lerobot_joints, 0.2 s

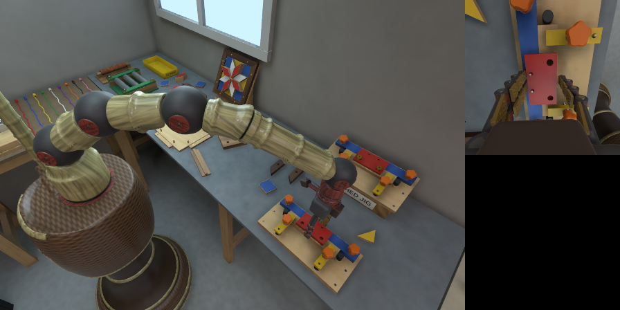R joints 56 55 16 47 0 62 38, 476 -664 57, 0 0 -100, -100 8 0, 65. Torso joints 249. Base. Camera -9 -743 820, 51 48 -71, 68 -74 -1
{"j1.pos": 56.3, "j2.pos": 54.6, "j3.pos": 16.0, "j4.pos": 46.8, "j5.pos": 0.2, "j6.pos": 62.1, "j7.pos": 38.3, "grip.pos": 50, "t1.pos": 248.7, "forward.pos": 0.0, "left.pos": 0.0, "turn_left.pos": 0.0}

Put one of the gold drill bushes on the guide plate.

{"j1.pos": 56.3, "j2.pos": 53.6, "j3.pos": 16.0, "j4.pos": 47.3, "j5.pos": 0.4, "j6.pos": 62.5, "j7.pos": 38.2, "grip.pos": 50, "t1.pos": 248.7, "forward.pos": 0.1, "left.pos": 0.0, "turn_left.pos": 0.0}
